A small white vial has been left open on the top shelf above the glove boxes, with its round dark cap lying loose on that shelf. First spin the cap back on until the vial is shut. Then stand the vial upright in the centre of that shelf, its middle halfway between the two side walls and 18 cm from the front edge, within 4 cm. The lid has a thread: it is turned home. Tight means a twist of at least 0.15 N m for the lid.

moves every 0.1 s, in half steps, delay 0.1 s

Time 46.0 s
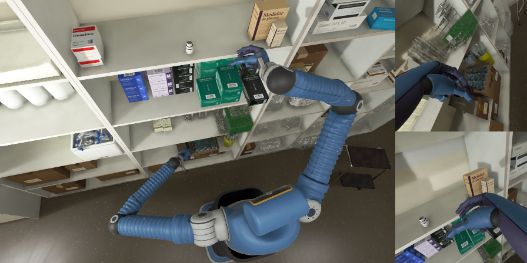C563 R541652409427550547554500584052t515508644i524575643m507575642r491532570e668691385 L487893395512598517448521417024t514477644i524437642m506439642r491465558e395826271

L490418498487492491500
L487400498482488487500
L485390497480486486500
L485388497480486486500
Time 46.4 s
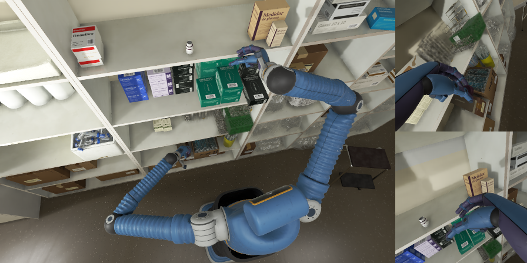C563 R541652409427550547554500584052t515508644i524575643m507575642r491532570e668691385 L484874394520598507457515411024t514477644i524437642m506439642r491465558e391817271

L485388497479486485500
L488388496479488485500
L485390497480488486500
L485390497480486486500
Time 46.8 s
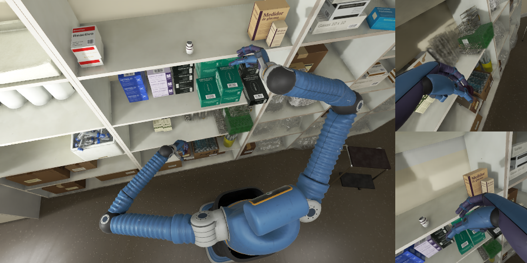C563 R541652409427550547554500584052t515508644i524575642m507575642r491532570e668691385 L481851393530595495467505406024t514477644i524437642m506439642r491465558e389808272

L485390497480486486500
L485392497480488486500
L485392497481488485500
L486392495480486483500e495470514
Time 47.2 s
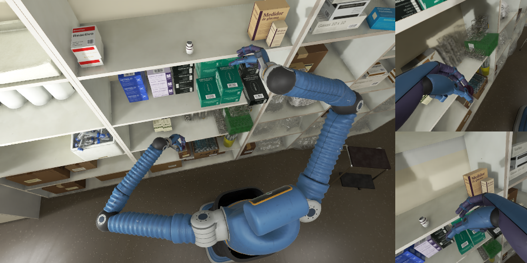C563 R541652409427550547554500584052t515508644i524575642m507575642r491532570e668691385 L478828392541590485476495403024t514477644i524437642m506439642r491465558e387802274

L486390495479486485500
L488390496480486486500
L491392499480486486500
L491392499479486485500
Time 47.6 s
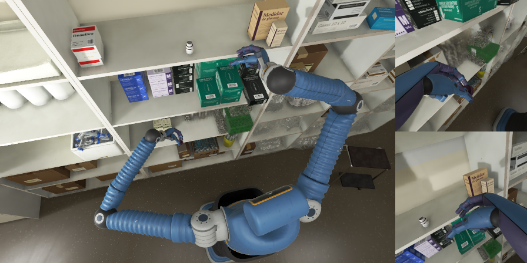C563 R541652409427550547554500584052t515508644i524575643m507575642r491532570e668691385 L476805391552582477485482403024t514477644i524437642m506439642r491465558e387796279

L492392497479486485500
L492392497479486485500
L494392498479486485500
L496390499480486483500e504478539
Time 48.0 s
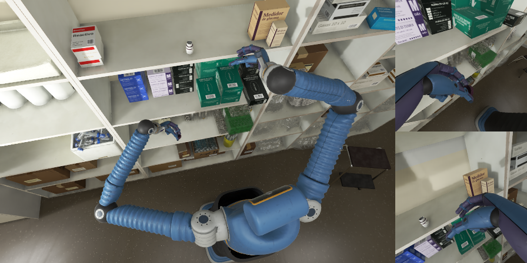C563 R541652409427550547554500584052t515508644i524575642m507575642r491532570e668690385 L474782391564572471493468405024t514477644i524437642m506439642r491465558e387793286

L498392499478486482500e504476539
L498392499477486484500e504476539
L500394497479486485500
L501392498479484485500
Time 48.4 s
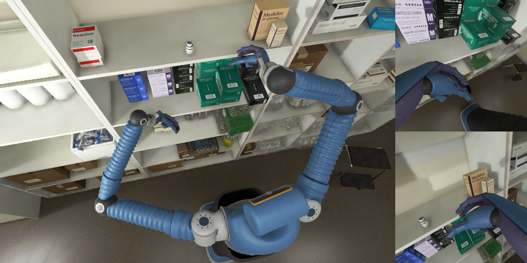C563 R541652409427550547554500584052t515508644i524575642m507575642r491532570e668691385 L473759391575558468498454411024t514477644i524437642m506439642r491465558e388787294

L501392498477484484500
L503392500478486482500
L503394500478486482500
L506394499477484484500
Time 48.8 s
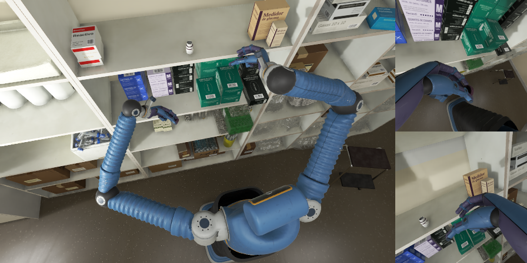C563 R541652409427550547554500584052t515508644i524575642m507575642r491532570e668691385 L474736391585543469501440420024t514477644i524437642m506439642r491465558e390780304

L506394499477484484500
L508394499478484482500
L510394500478484482500e510458534
L510392500478484482500e515454535
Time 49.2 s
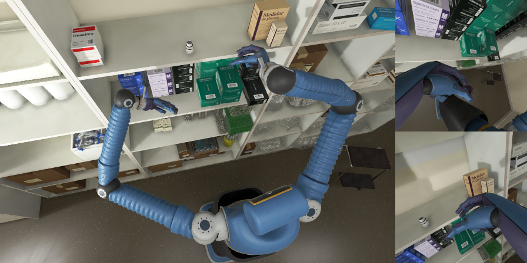C563 R541652409427550547554500584052t515508644i524575643m507575642r491532570e668690385 L475713392593527474502427432024t514477644i524437642m506439642r491465558e393772312

L509392501477484481500e516452536
R504498498 L511396505475484483500e518454534
R498494506503494502500 L511394508477484484500
R490494515508486506500 L513394509478486482500
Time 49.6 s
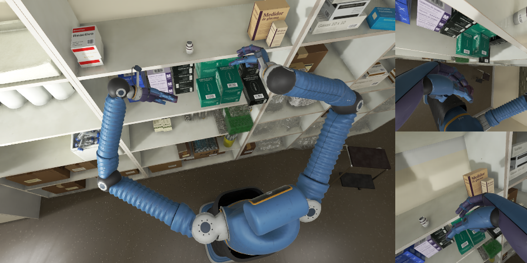C563 R540651409426549546553499585052t515508644i524575643m507575642r491532570e668691385 L476690393598511482500416446024t514477644i524437642m506439642r491465558e397761319

R482492529513480509500 L514396515478486482500
R476490537518474513500 L515396520478484482500
R471490541520470514500 L514398525480484483500
R470490540521470515500 L515400530481486485500
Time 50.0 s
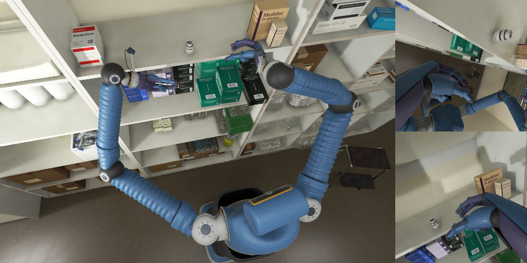C563 R534649417416539537537492592052t515508644i524575642m507575642r491532570e670700391 L479668398600497492494409459024t514477644i524437642m506439642r491465558e403749327

R470490540521470515500 L516406540480486486500
R470490540521470515500 L517412553482488487500e544438538
R469488541521470515500 L519428570488490489500
R469488541521470515500 L519444584491492491500
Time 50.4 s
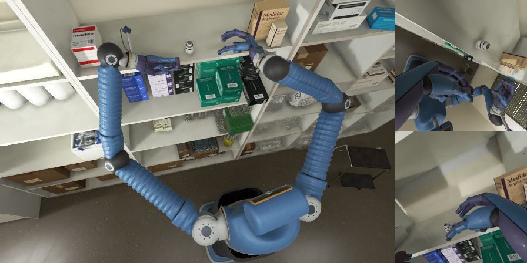C563 R526647425406525523518480596052t515508644i524575642m507575642r491532570e670712399 L482650411599488501489405470024t514477644i524437642m506439642r491465558e413735336

R467490543520470514500 L518464596
R466490545520470514500 L518478600
R463488545520470517500 L518484593
R461488546520470517500 L515486579
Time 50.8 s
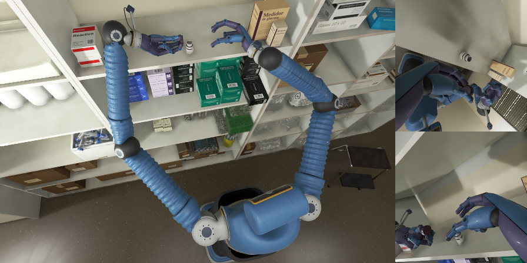C563 R517645434401514504499467594052t515508644i524575642m507575642r491532570e665723406 L485644432599486503487405473024t514477644i524437642m506439642r491465558e427726348

R460490540518474513500 L512488562
R460488536516478511500 L510492549
R461490528510484510500 L508492530
R462494522505492506500 L506494519
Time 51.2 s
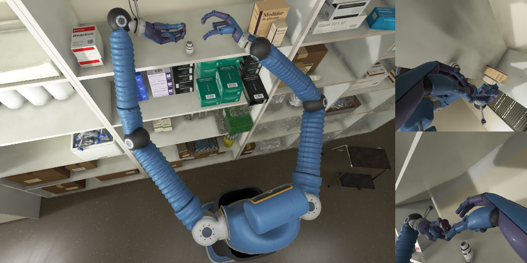C563 R508643443401507489487456589052t515508644i524575642m507575642r491532570e656729410 L486643443599486503487405472024t514477644i524437642m506439642r491465558e436720353

R470496515 L506496509
R480498511
R493498503500500500500
hold
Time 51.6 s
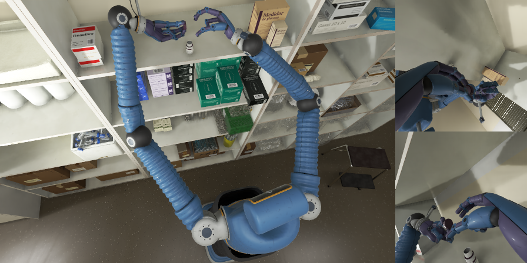C563 R503643445401507488486455588052t515508644i524575642m507575642r491532570e651729411 L486643445599486503487405472024t514477644i524437642m506439642r491465558e437719354

hold
hold
R504496498
hold
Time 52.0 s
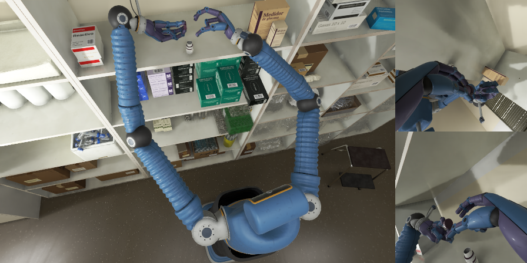C563 R503643445401507488486455588052t515508644i524575642m507575642r491532570e651729411 L487643445599486503487405472024t514477644i524437642m506439642r491465558e437719354

hold
hold
hold
Li498510497m501508497
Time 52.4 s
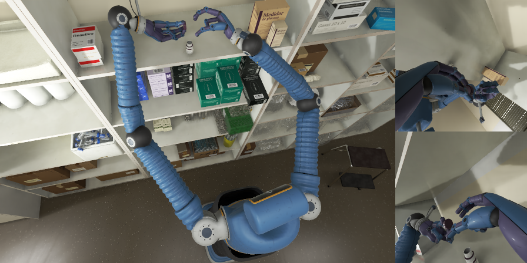C563 R503643445401507488486455588052t515508644i524575642m507575642r491532570e651729411 L486643445599486503487405472024t514477644i524437642m506439642r491465558e437719354

hold
hold
R497498498500500503500t500503500i500496500m500497500 L505496496
R488498496i500498499m500498499
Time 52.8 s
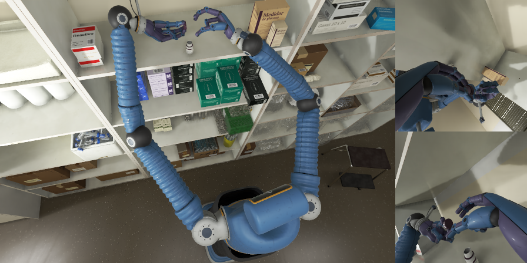C563 R503643445401506488487455588050t515509644i524574642m507574642r491532570e651729411 L486643445599486503487405472024t514477644i523437642m507438642r491465558e437719354

R476498496500500503500t500509501i500495499m500495499r500500498
R470498494500502503500t500501500i500499500m499500500r500500501
R470498494500502503500m500500501r500500501
R476496496
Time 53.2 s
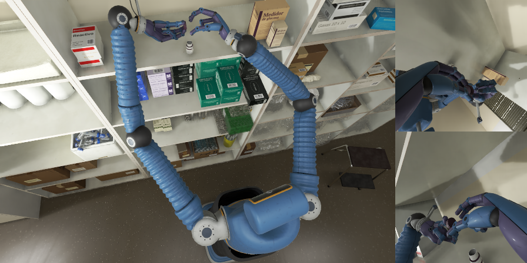C563 R496643445401505489488455588044t515513644i524571642m506572642r491532571e645729412 L486643445599486503487405472024t514477644i523437642m507438642r491465558e437719354

R483496496
R490496498
R493496495
R496496495 Lt503482500
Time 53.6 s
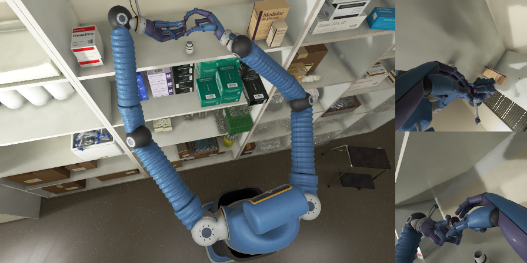C563 R492643445401504489488454588045t515512644i524571642m507572642r491532571e641729412 L486643445599486503487405472024t514477644i523437642m507438642r491465558e437719354

hold
hold
Rt500502500i500498500m500498500
Rt500505500i500495500m500494500
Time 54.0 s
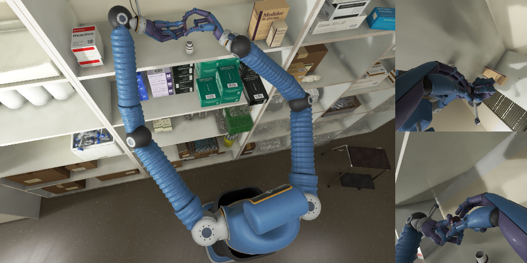C563 R492643445401504489488454588044t515512644i524571642m507571642r491532571e641729412 L486643445599486503487405472024t516477645i523437642m507439642r491465558e437719354

Rt500508500i500492500m500491500
Rt500510500i500490500m500490500
Rt500505500i500495500m500500499
Rt500501500i500499500m500498499
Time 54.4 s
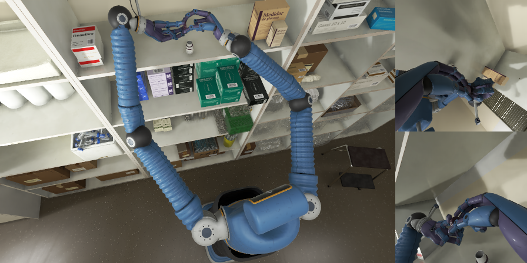C563 R492643445401504489488454588028t515521644i524564643m507565643r491532571e641729412 L486643445599486503487405472024t515477645i523437642m507438642r491465558e437719354

Rt500507500i499496498m500494497r500500498
Rt500514500i498492497m499490497r500500496
Rt501518500i498491497m499489496
Rt501519500i498490497r500500496
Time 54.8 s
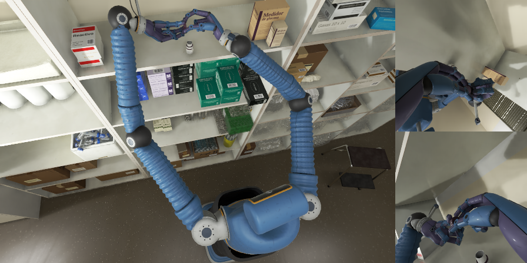C563 R492643445401504489488454588026t515523644i524563642m506564642r491532567e641729412 L486643445599486503487405472025t515477645i523437642m507438642r491465558e437719354

Rm500489496r500501496 Lt501482500
Rt501517500
Rr500501497
Rr500501497 Lt501487500i499507498m500506498
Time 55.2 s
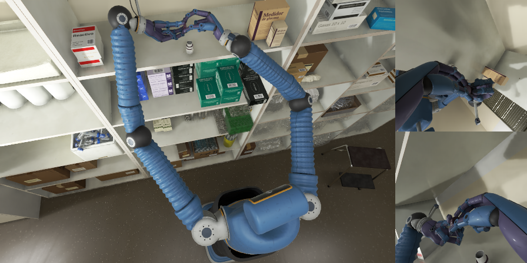C563 R492643445401504489488454588025t515524645i523563642m506564642r491533563e641729412 L486643445599486503487405472025t515477645i523437642m507438642r491465558e437719354

Lt500496500i500502499m500502499
Rr500501497 Lt500501500i500499500m500499500
hold
Lt500501500m500499500
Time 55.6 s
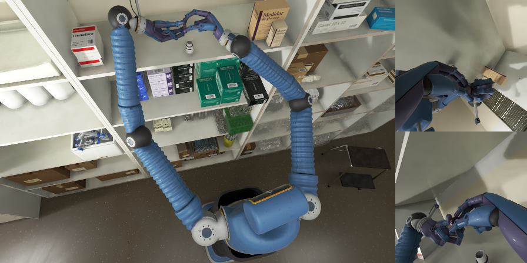C563 R492643445401504489488454588025t515523645i523563642m506564642r491534559e641729412 L486643445599486503487405472028t515479645i524435643m507437643r491465558e437719354

Rr500502499 Li500499500m500499500
Lt500503500i500497500m500497500
Lt500508500i500493500m500492500r500502503
Lr500503507
Li500498500m500497500r500503508
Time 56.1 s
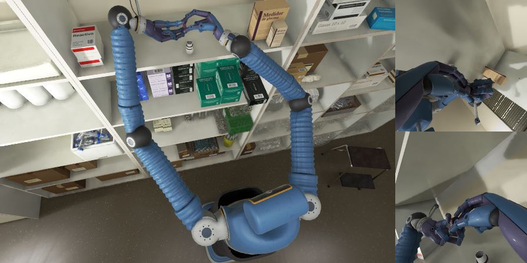C563 R492643445401504489488454588025t515523645i523563642m506564642r491536558e641729412 L486643445599486503487405472040t515485645i524430643m507431643r491466560e437719354

L502498497r500501507
L488500496t500502500i500499500m500499500r500501505
R507496497i499491497m500491497 L473500493e496494495
R514494498499502494500 L464502489505498506500r500500502
